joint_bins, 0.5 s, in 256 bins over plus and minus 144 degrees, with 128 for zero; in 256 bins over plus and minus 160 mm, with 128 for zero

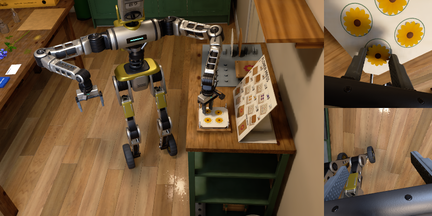R joints 92 89 -99 131 -95 85 -137, 300 -340 124, 0 0 -100, 0 -100 0, 110. L joints 96 42 -117 81 98 -68 59, 508 262 60, -1 0 -100, 38 -93 -1, 40. Torso joints 459. Base. Camera 1692 -298 1253, -72 18 -67, 31 95 -8

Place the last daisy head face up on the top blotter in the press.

128 128 128 128 128 128 128 255 127 128 128 127 128 129 128 91 128 128 128 128
